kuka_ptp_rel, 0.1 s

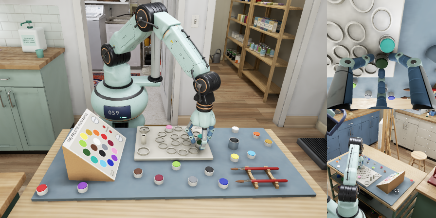R joints -39 45 79 -6 50 -17, 452 376 47, 1 0 -100, 51 86 1, 40, tips 0 -28 146, 24 13 146, -24 14 147. Torso joints 285. Base. Camera 1221 167 591, -89 7 -45, 6 100 3

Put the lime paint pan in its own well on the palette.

PTP_REL {A1 0.03, A2 -0.41, A3 -0.04, A4 0.05, A5 0.44, A6 -0.10}
GRIP(43.7)
SET_thumb({thumb_x 0.0, thumb_y -0.9, thumb_z 0.0})
SET_index({index_x 1.0, index_y 0.5, index_z 0.0})
SET_middle({middle_x -1.0, middle_y 0.4, middle_z -0.2})
